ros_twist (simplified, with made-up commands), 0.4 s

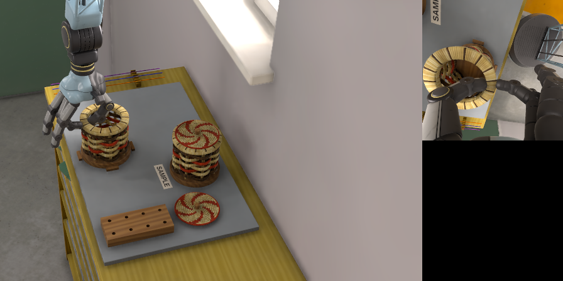R 520 146 132, -5 -5 -100, -99 -10 5, 15, tips 0 -22 157, 30 95 176, 0 15 159, -30 95 176. Base. Camera 119 -1235 1315, 38 66 -65, 89 -45 7

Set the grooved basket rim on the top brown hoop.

twist: {linear: {x: 0.000, y: 0.000, z: 0.001}, angular: {x: 0.00, y: 0.00, z: 0.00}}
gripper: {position: 0.017}
thumb: {thumb_x: 0.000, thumb_y: -0.018, thumb_z: 0.007}
index: {index_x: 0.000, index_y: 0.000, index_z: 0.000}
middle: {middle_x: 0.000, middle_y: 0.028, middle_z: 0.013}
ring: {ring_x: 0.000, ring_y: 0.000, ring_z: 0.000}
cmd_vel: {linear: {x: 0.000, y: 0.000}, angular: {z: 0.000}}
